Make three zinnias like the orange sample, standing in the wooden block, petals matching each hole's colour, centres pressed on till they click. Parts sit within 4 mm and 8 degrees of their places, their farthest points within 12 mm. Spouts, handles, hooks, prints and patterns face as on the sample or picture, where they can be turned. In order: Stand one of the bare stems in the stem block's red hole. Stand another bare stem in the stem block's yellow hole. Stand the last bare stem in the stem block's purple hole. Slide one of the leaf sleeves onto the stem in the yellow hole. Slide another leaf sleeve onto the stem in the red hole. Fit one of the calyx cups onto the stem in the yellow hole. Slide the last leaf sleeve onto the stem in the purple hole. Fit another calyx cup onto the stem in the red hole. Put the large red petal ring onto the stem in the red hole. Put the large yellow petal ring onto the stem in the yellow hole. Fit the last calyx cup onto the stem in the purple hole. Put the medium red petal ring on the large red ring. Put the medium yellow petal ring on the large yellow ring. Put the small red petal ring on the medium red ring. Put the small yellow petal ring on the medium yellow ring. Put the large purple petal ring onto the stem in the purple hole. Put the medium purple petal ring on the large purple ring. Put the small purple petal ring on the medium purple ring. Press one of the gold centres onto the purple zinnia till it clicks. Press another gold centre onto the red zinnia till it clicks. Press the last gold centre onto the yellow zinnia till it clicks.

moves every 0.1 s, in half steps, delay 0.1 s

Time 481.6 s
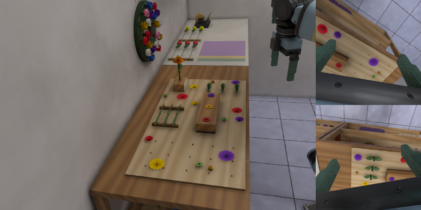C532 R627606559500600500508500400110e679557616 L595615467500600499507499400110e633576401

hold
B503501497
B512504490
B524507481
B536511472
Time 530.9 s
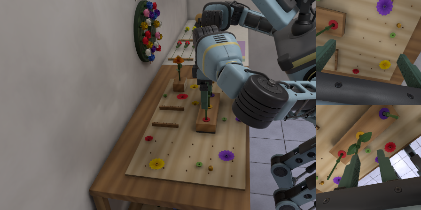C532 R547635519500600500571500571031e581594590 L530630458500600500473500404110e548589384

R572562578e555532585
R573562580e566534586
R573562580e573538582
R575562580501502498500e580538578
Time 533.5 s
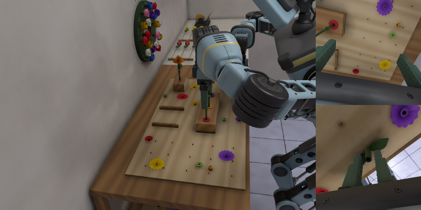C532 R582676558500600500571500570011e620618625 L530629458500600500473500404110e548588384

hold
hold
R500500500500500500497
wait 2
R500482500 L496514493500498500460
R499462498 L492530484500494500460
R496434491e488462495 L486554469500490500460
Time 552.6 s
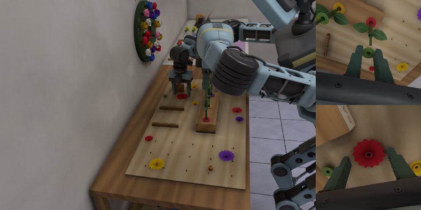C532 R513683556500600500590500457065e580617594 L533635488488599501490500400020e540582410

R500512500 L503514497
L500512500
L496510499
L498510499
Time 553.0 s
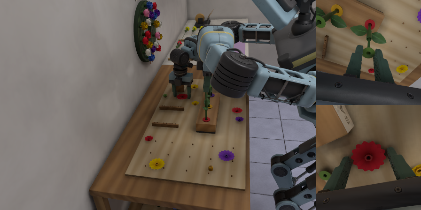C532 R513684556500600500590500457065e580618594 L533638488488599501490500400020e540584410

L500510500
hold
hold
hold
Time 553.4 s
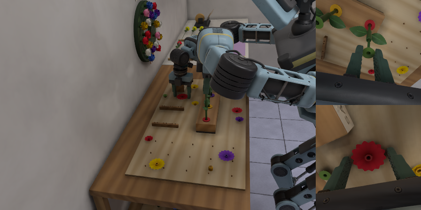C532 R513684556500600500591500457065e580618594 L533639488488599501490500400020e539584410

R500500500500500500497 L500516500500500500507
L500532500e498506499
R500502500499500498497 L500538500
L500534500
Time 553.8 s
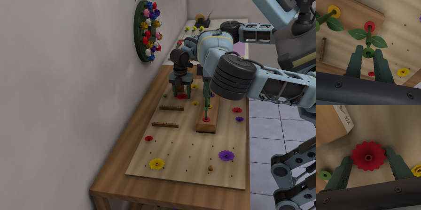C532 R513684556500600500590500457059e580618593 L533645488488599501490500400021e539586410

R500500500500500500497 L500524500
L500512500
R500500500500500500497
hold
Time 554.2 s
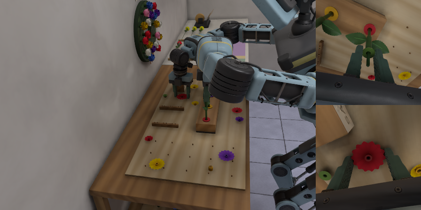C532 R513684556500600500590500457056e580618593 L533648488488599501490500400021e538588410

R500500500500500500497
hold
R500500500500500500497
hold
R500500500500500500497
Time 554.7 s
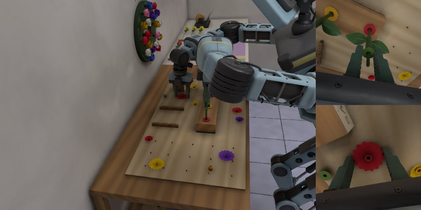C532 R513684556500600500591500457052e580618593 L533648488488599501490500400021e538588410

hold
hold
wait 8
R500484500 L500500500500500500540
R503464495500496500500 L500498500500500500540
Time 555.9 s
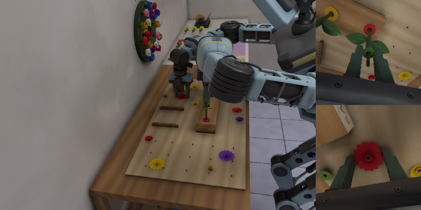C532 R513683556500600500591500457050e580618593 L533648488488599501490500400021e538588410

R507440480500484500500 L500484500500500500540
R514422465500472500500 L500466500500500500540
R520410451500462500500e496452491 L499446498
R523406444500454500500e497450488 L495436495
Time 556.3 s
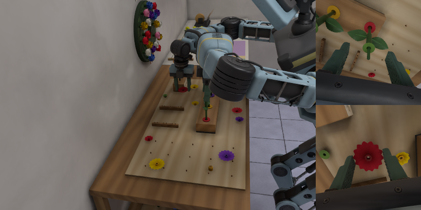C532 R516667549500600500597500476050e579610593 L533641488488599501490500400076e539585410

R525408444499448498500e493452481 L476448479499496498500
R527412443499446498500e493458479 L456470460501494498500
R525414438498446501500e491458473 L435496440501492498500
R526422433500444500500e492462471 L424524429501488496500
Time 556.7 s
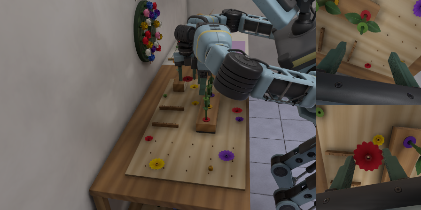C532 R521647537500600500599500516050e578600589 L524634480489599501494500400076e541584403

R531432428499444498500e488466464 L419548426500486494500
R535440421499444498500e487468458 L419558428501484496500
R537458412500446500500e483476451 L422570429499482496500
R539470405500446500500e482482445 L424572431499482496500
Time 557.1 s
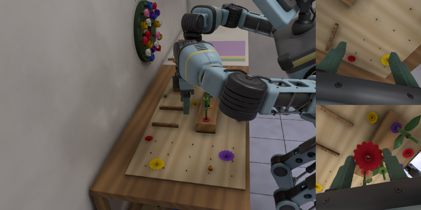C532 R529634519500600500583500556050e575593579 L507646464494600500506501400076e542593393

R543484402500448500500e481490443 L425574433501484496500
R543498402500454500500e483494442 L427578432500484494500
R539506411499462498500 L429578434499484496500
R532512425499470498500 L432576437499486496500
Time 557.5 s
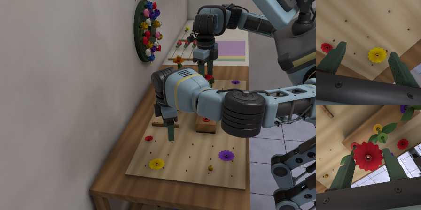C532 R538633498500600501558500581050e571591566 L490663449498600500519500402076e541603390

R521512447498480501500 L443572447499490498500
R512508468498490501500 L455562462500492500500
R507504486500496500500 L474546480500496500500
L490532494
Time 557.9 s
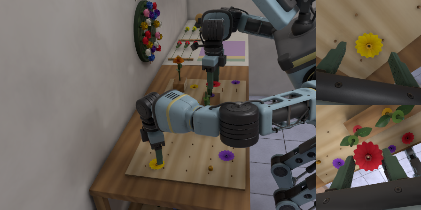C532 R542635490500600500549500587050e570593561 L480677440500600500525500403076e539610391

L498516499
hold
R500500500
hold
L500502500500500500489
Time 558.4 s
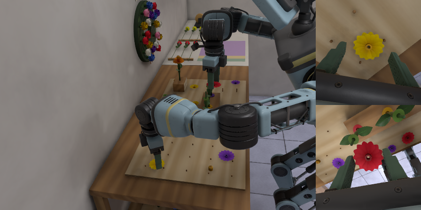C532 R542635490500600500550500587050e570593561 L480679440500600500524500403076e539611391

R491500496 L500508500
R482500494 L502514499
R473502493 L502518499
R470504489 L500520500
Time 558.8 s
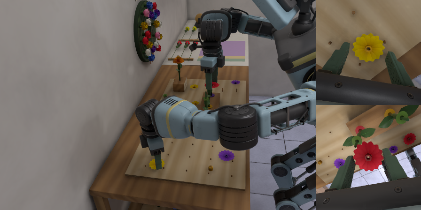C532 R538635489500600500550500587050e569593558 L480682440500600500524500403065e539612391

R473506491 L500518500
R480510493 L500512500
R489512497
R496512499
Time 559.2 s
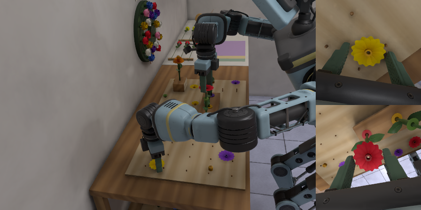C532 R534637487500600500550500587050e569594555 L480684440500600500524500403065e539613392

R499510498 L500500500
R501510498
R499510498
R498510501
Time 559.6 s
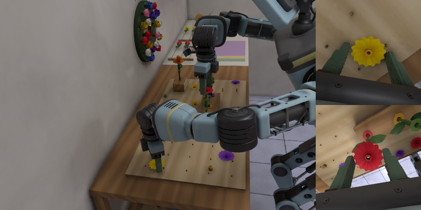C532 R534639487500600500550500587050e568596555 L480684440500600500524500403065e539613392

hold
hold
hold
R502510499 L500500500500498500497
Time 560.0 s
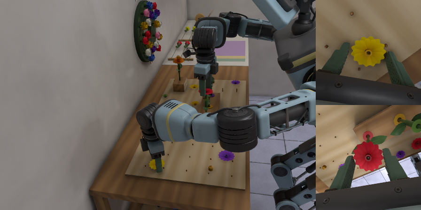C532 R533640487500600500550500587050e568596555 L480684440500600500524500403065e539613392

R500522500e499508504
R500528500e499508504 L500500500500500500497
R500524500 Le499492502
R500516500 L500500500500500500497
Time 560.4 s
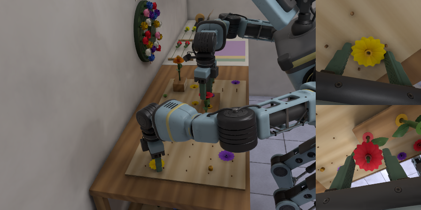C532 R534645487500600500550500587050e568598555 L480684440500600500525500403060e539613392

R500508500
L500502500500500500497
R500502500 L500500500
L500500500500500500497
hold
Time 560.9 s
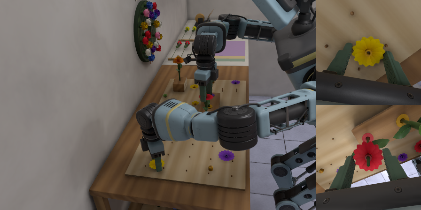C532 R534646487500600500550500587050e568599556 L480684440500600500525500403055e539612392

L500500500500500500497
hold
L500500500500500500497
hold
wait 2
